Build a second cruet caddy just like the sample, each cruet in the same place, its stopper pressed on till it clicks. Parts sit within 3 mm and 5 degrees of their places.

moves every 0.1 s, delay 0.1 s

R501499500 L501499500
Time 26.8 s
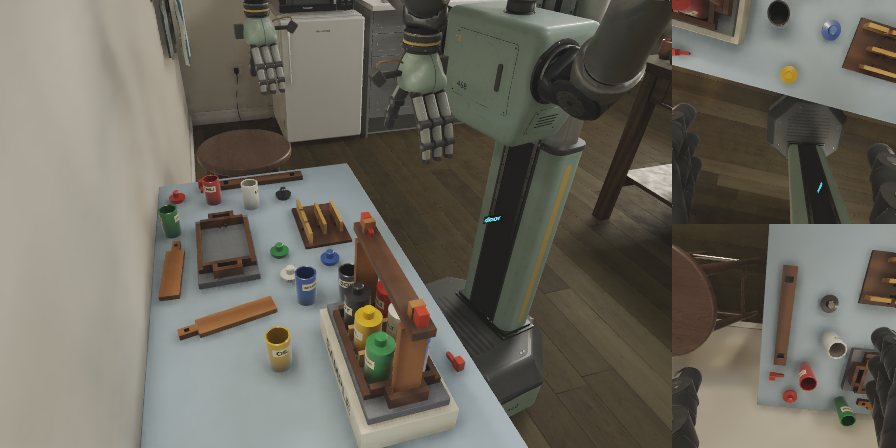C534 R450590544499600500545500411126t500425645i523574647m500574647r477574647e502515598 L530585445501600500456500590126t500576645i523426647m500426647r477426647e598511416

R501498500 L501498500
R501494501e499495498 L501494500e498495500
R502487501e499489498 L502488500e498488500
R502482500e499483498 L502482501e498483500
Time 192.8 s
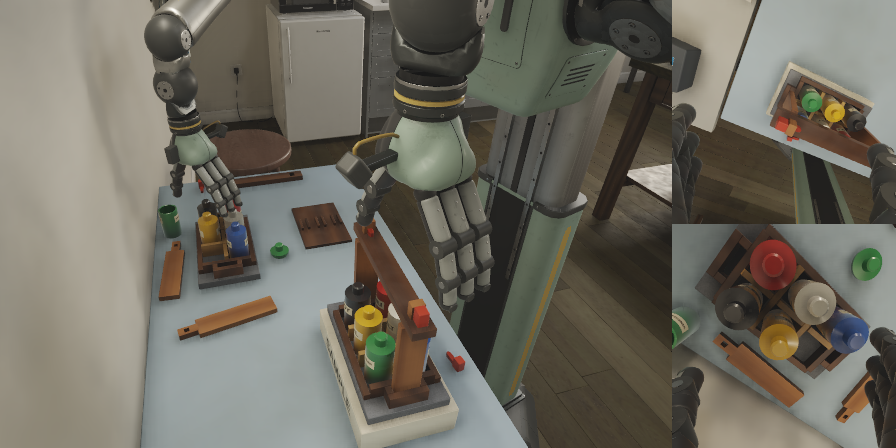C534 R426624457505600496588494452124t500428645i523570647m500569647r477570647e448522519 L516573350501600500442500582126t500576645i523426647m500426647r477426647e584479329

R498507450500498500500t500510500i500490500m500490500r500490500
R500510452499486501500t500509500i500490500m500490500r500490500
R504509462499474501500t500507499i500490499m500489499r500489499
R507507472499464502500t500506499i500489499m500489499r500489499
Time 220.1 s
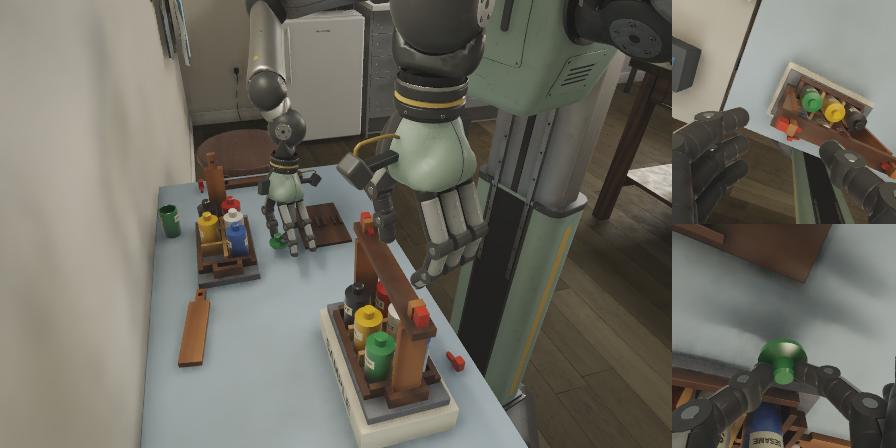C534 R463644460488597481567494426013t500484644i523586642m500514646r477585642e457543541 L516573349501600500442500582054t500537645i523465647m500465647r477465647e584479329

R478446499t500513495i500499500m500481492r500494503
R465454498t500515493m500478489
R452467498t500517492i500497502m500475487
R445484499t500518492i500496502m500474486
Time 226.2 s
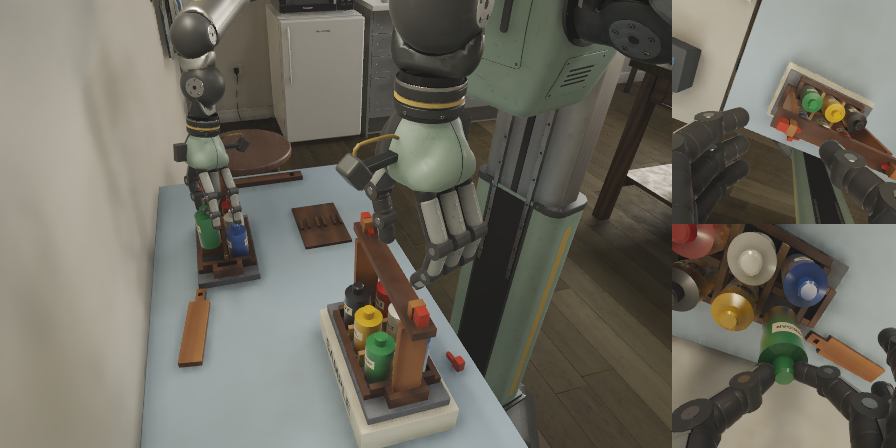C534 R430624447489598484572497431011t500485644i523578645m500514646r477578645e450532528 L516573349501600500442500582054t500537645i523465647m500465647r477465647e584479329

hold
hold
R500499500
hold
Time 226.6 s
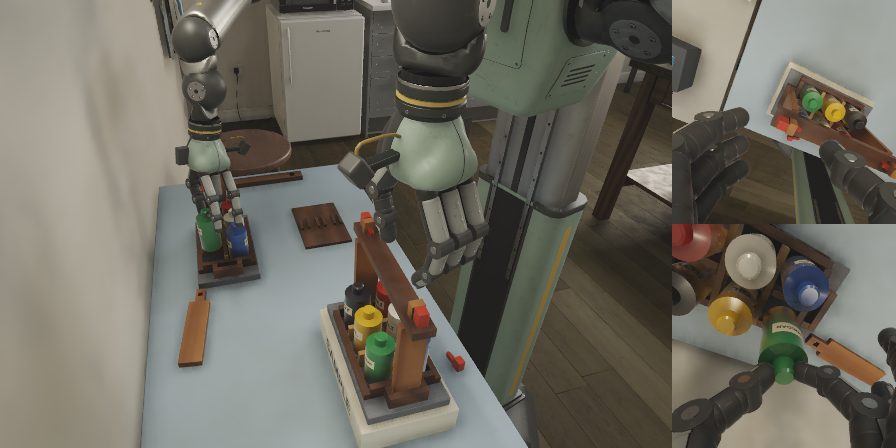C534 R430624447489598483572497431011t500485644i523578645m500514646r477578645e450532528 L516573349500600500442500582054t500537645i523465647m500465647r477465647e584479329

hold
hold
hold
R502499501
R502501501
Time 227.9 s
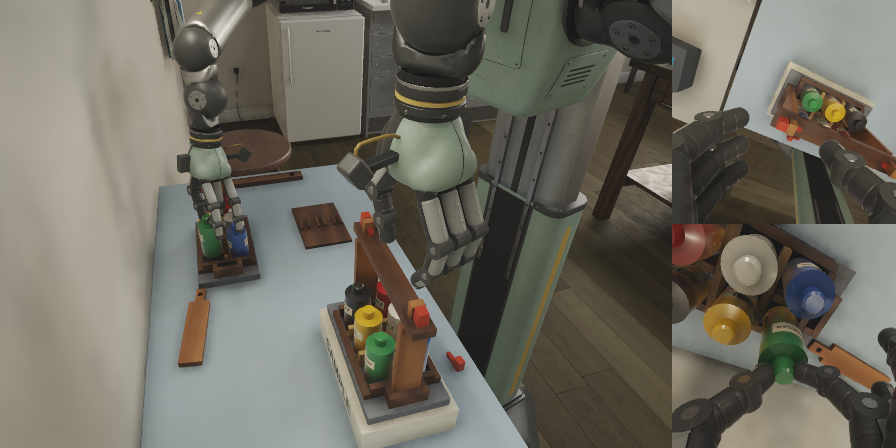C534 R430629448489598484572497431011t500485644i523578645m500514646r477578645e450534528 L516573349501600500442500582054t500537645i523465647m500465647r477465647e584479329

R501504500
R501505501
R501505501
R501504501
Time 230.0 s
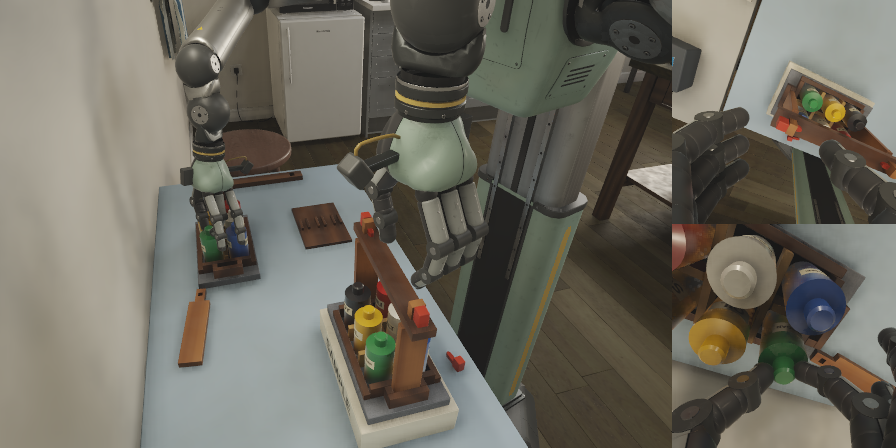C534 R430635447489598483572497431016t500482644i523578645m500516646r477578645e451537527 L516573349501600500442500582054t500537645i523465647m500465647r477465647e584479329

Rm500500499
Rt500498500m500501500
hold
Rm500501500
hold
Rt500500499
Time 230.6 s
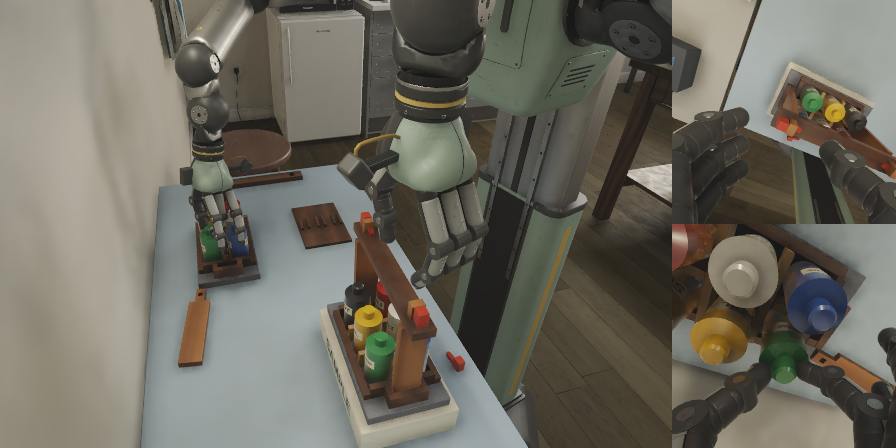C534 R430635447489598483572497431019t500481644i523578645m500517646r477578645e451537527 L516573349501600500442500582054t500537645i523465647m500465647r477465647e584479329

Rt500501500
hold
R501496500t500498500i500502499m500503500r500502499 L501501501500497500500
R501489500t500495500i500512494m500504500r500512494 L501506501500488500500
R505480498500499500500i500517491m500504501r500517491 L501509500500476500500
R514469494501498500500t500496501i500514492m500503501r500514492 L502507500500464501500
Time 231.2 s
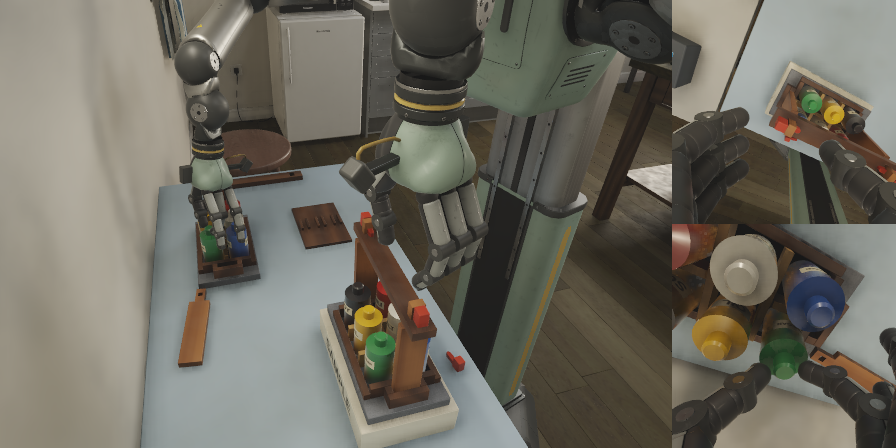C534 R430632447489598483572497431024t500479644i523584642m500520646r477584642e450535527 L516575350501600500432501573054t500537645i523465647m500465647r477465647e584481328

R524461489503496499500i500513491r500512491 L502503500500457501500e498505498
R533455483504494499500i500509493r500509493e492471477 L502501500500453501500
R536452484505492498500t500499500i500507494m500501500r500507494e493456473 L501501500500452501500
R532447493506491497500r500504496e498441476 L502502500500452500500
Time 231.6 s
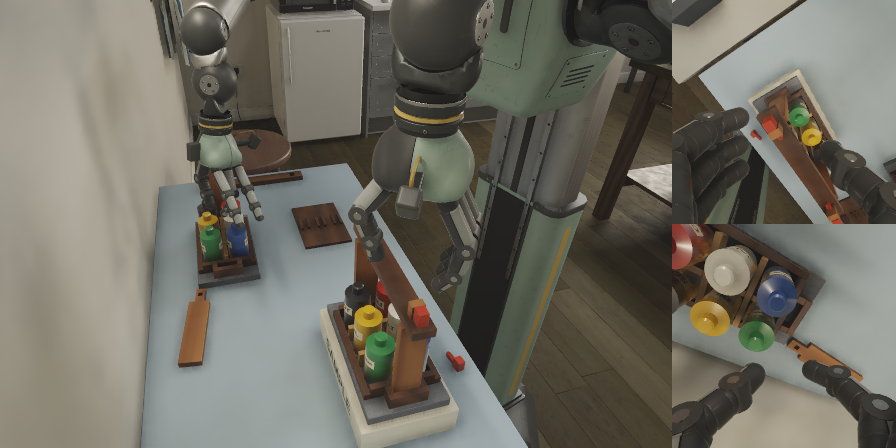C534 R443612441491599487578499438029t500476645i523601631m500522647r477601630e448523521 L516576349500600500400500509054t500537645i523465647m500465647r477465647e584483327

R523444506506491497500i500502498e505435488 L501501500500453500500
R514443520506491497500i500503497e513434503 L501501502500452501500
R505445530506492497500r500502498e519438514 L501500503500453501500
R499447537506492496500e522451522 L501501502500453501500
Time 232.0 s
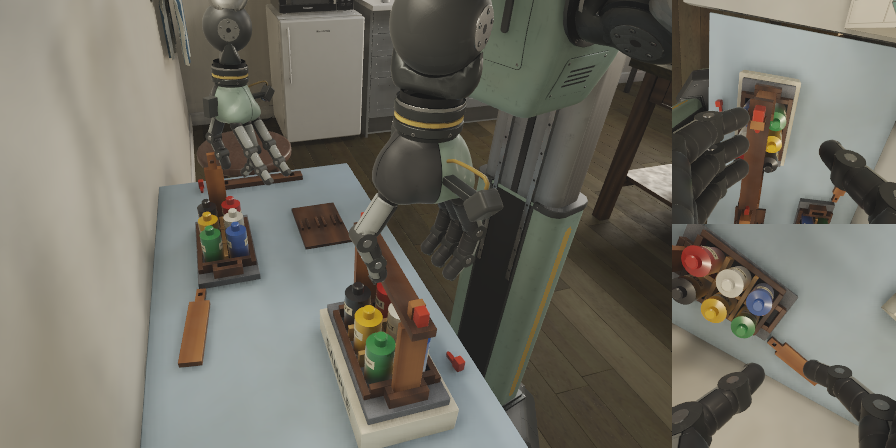C534 R450591446495600494585501447030t500476645i523600632m500523647r477598633e453495522 L516577349500600500414500449054t500537645i523465647m500465647r477465647e583485326

R496452536505493496500r500505496e522462524 L500500501500452501500
R494462531503495497500e518476521 L501501501501452500500
R495474522502497499500r500503497e511488515 L501501500501452500500
R498488512r500503497e504497506 L501501500500453501500
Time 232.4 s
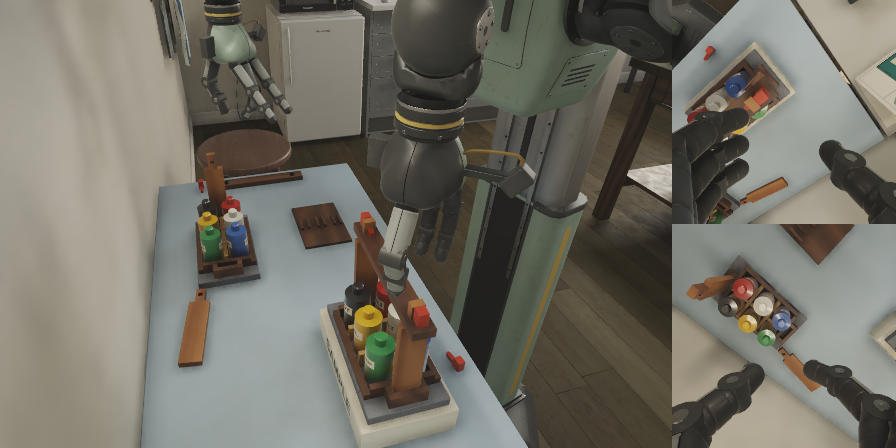C534 R448573460499600498589500455030t500476645i523600631m500523647r477600631e461485532 L516578350500600500468500405054t500537645i523465647m500465647r477465647e583487325

Rr500503497e501498499 L500501500500453501500
Rr500503498 L501502501501453501500e498499501
L502501500501452501500e498494504
Rr500503497 L502500501500452501500
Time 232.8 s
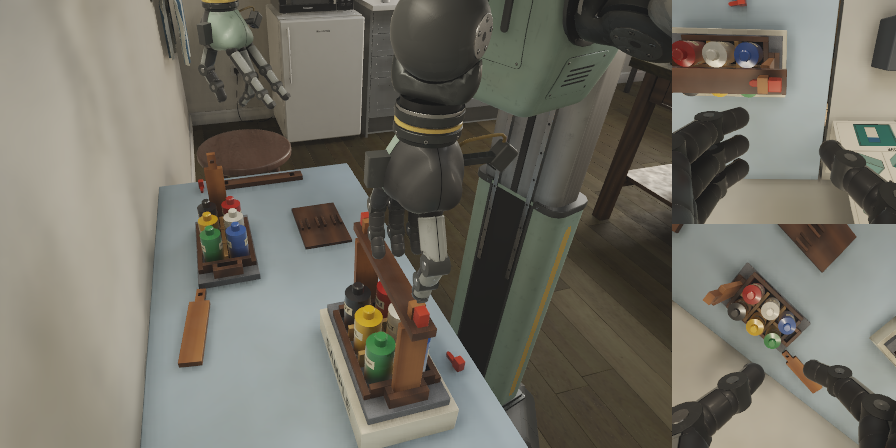C534 R448572461499600499589500455030t500476645i523600631m500523647r477601631e461484533 L516579349499600500546500411054t500537645i523465647m500465647r477465647e584487325

L501500501500453501500
L501501501501452501500e497504499
L501502500501453501500
L501501501501453501500
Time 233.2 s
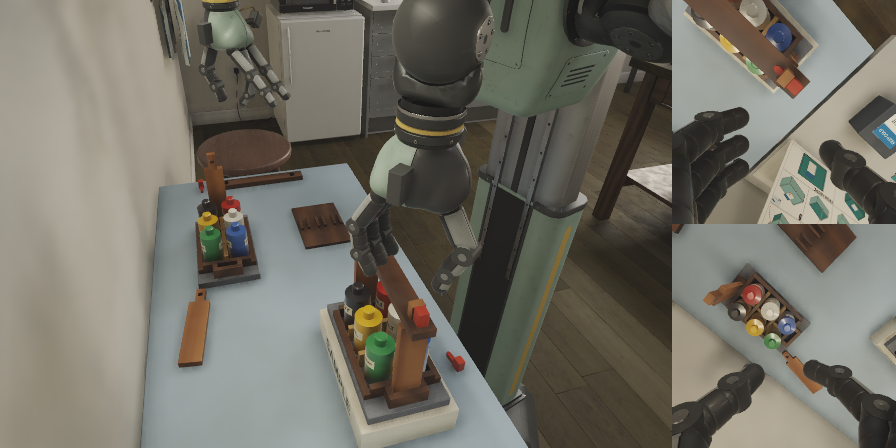C534 R448572462499600499589500455030t500476645i523600631m500523647r477603629e461484533 L516579349499600499589501455054t500537645i523465647m500465647r477465647e583488325

L501501501501453501500
L501501501501453501500e498503499
L502502501500456500500
L502504501500464500500
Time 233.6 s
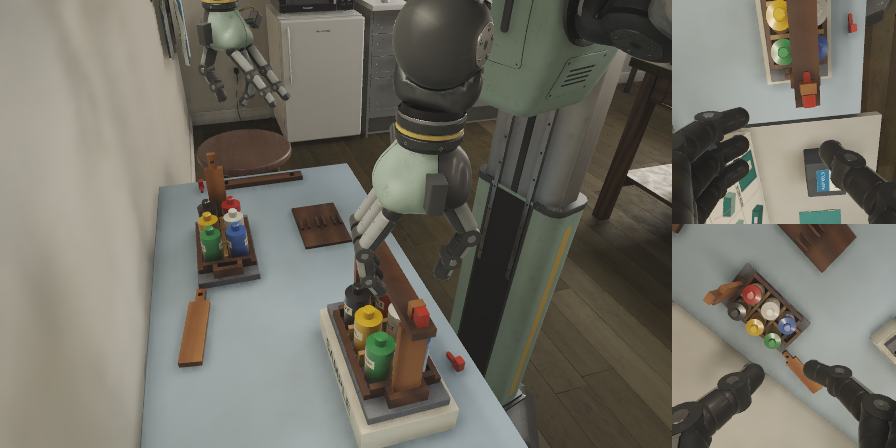C534 R448572461499600500589500455030t500476645i523600631m500523647r477603629e461484533 L516580349499600499597501524054t500537645i523465647m500465647r477465647e583490324

L501505501500474501500
L501503500500487501500
hold
hold
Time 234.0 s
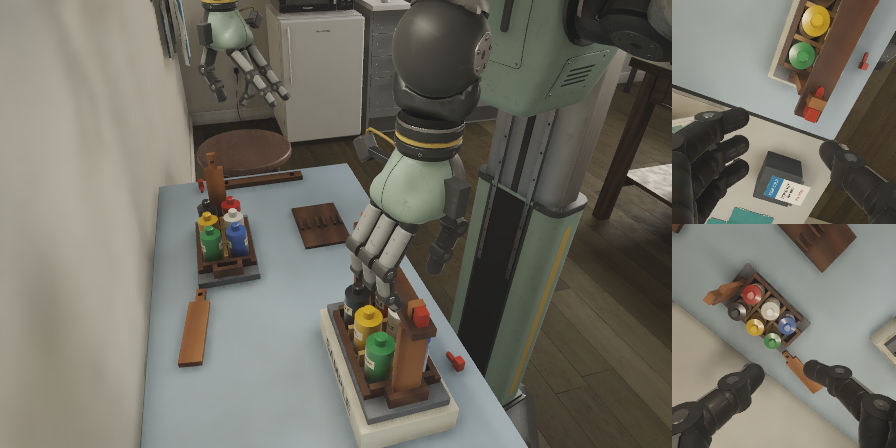C534 R448572461499600500589500455030t500476645i523600631m500523647r477603629e461484533 L516582349499600499585502553054t500537645i523465647m500465647r477465647e583492323

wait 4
R501499501
hold
hold
hold
B501498494
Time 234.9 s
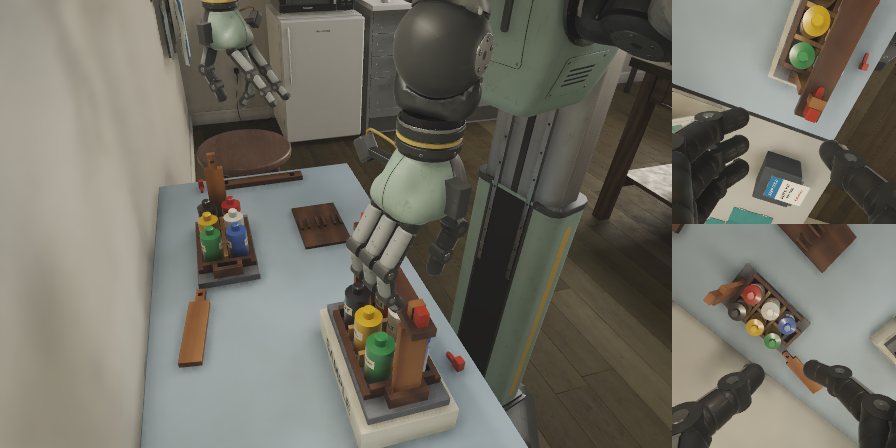C534 R448572462499600500589500455030t500476645i523600631m500523647r477603629e461484533 L516582349499600499585502552054t500537645i523465647m500465647r477465647e583492323

B504494483
R500500502 B508490468
B511485454
B513481443
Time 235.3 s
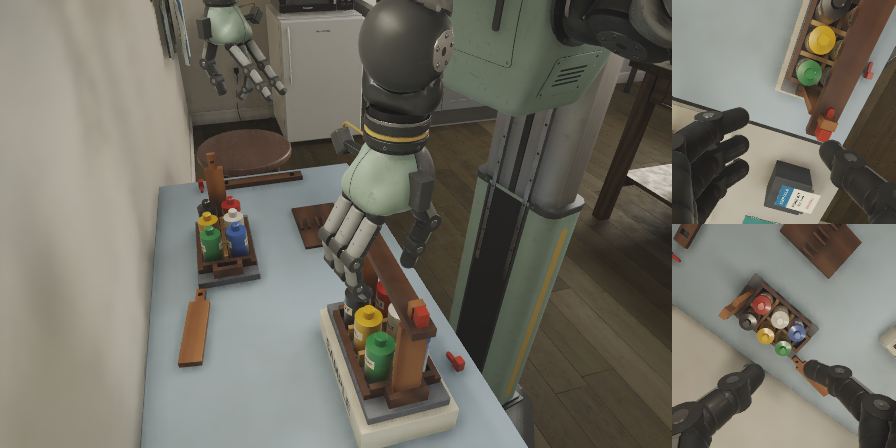C534 R444571474499600500585501448030t500476645i523600631m500523647r477603629e463484545 L502582357498600499589502545054t500537645i523465647m500465647r477465647e566492325

B514478435
B515476430
B515475428
B515475428
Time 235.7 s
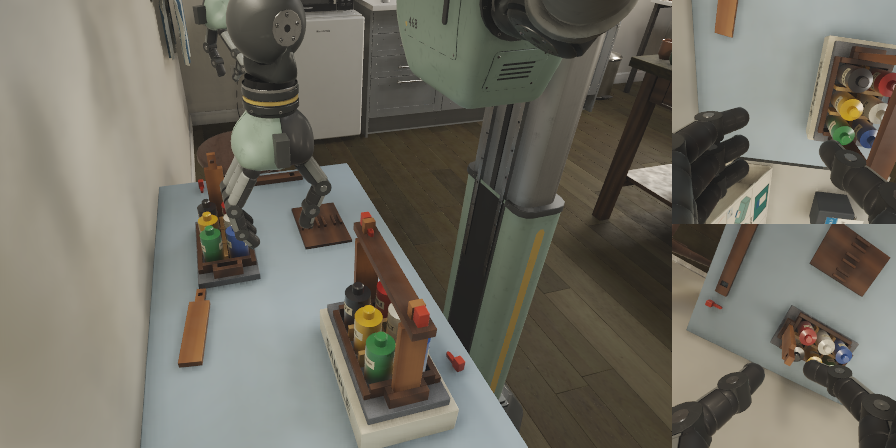C534 R438572509499600500573500431030t500476645i523600631m500523647r477603629e472484573 L471582381498600499597502525054t500537645i523465647m500465647r477465647e528492337

B515477431
B514480438
B512483447
B509486458
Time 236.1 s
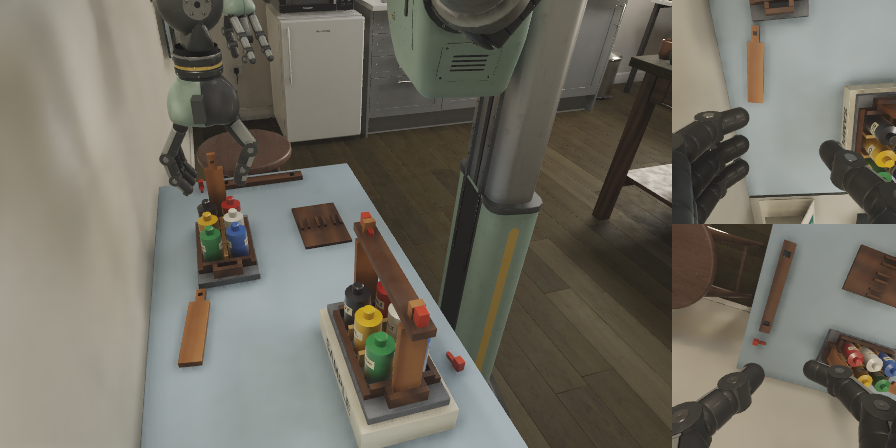C534 R440572543499600499557500418030t500476645i523600631m500523647r477603629e485484596 L446582411498600499600502505054t500537645i523465647m500465647r477465647e495492354

B506491473
B503496487
hold
hold
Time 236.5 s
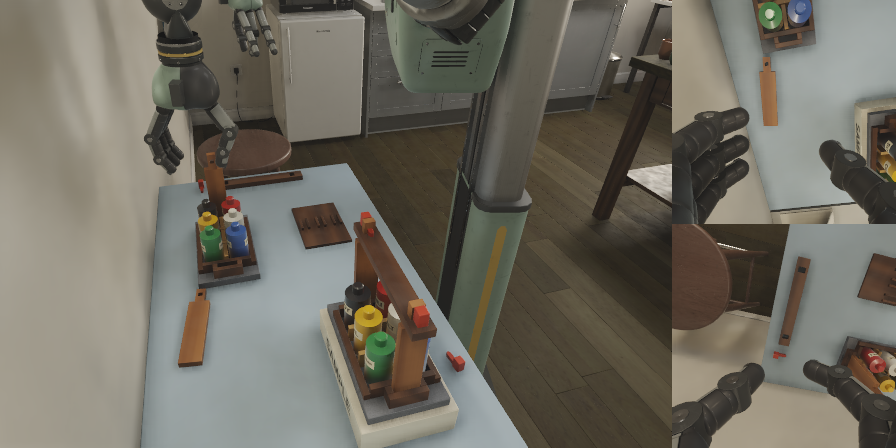C534 R442572548499600499554500416030t500476645i523600631m500523647r477603629e490484602 L443581417498600499600502502054t500537645i523465647m500465647r477465647e487492359

hold
hold
hold
hold
